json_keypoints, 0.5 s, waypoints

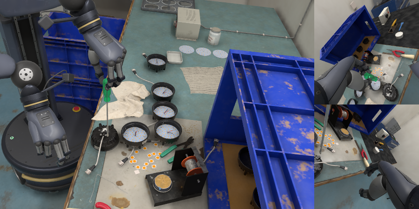R 626 -202 98, 3 -10 -99, 100 -3 3, 46, tips 15 16 124, 24 77 125, 6 78 125, -10 40 66, -21 39 59. L 633 -40 275, 0 1 -100, -97 -25 0, 11, tips 15 -34 124, 24 -59 125, 5 -60 125, -10 -43 56, -22 -42 51. Camera 1139 -360 743, -52 53 -67, 65 75 9
{"right": {"points": [622.8, -190.2, 217.9, 593.2, -200.9, 97.4, 659.5, -202.7, 99.5], "thumb": [14.7, 16.1, 124.2], "index": [24.1, 77.0, 125.0], "middle": [6.3, 77.8, 124.9], "ring": [-9.8, 40.2, 65.8], "little": [-21.2, 38.9, 59.1]}, "left": {"points": [632.1, -40.2, 395.3, 617.7, -43.5, 275.2, 647.4, -35.8, 275.4], "thumb": [14.5, -34.0, 124.0], "index": [24.2, -59.4, 125.1], "middle": [5.5, -60.0, 124.8], "ring": [-10.3, -43.2, 55.7], "little": [-22.1, -42.0, 50.6]}}

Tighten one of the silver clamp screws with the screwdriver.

{"right": {"points": [626.9, -139.5, 164.7, 593.8, -192.7, 57.1, 660.6, -193.3, 57.5], "thumb": [14.9, 16.4, 124.2], "index": [24.1, 76.9, 125.0], "middle": [6.2, 77.6, 124.9], "little": [-20.9, 39.3, 58.9]}, "left": {"points": [632.5, -39.4, 389.4, 623.3, -41.3, 269.4, 643.0, -37.8, 269.5], "thumb": [15.5, -57.0, 115.0], "index": [21.5, -46.0, 120.1], "middle": [5.4, -48.9, 119.7], "ring": [-10.5, -43.5, 55.5], "little": [-21.6, -41.5, 51.0]}}
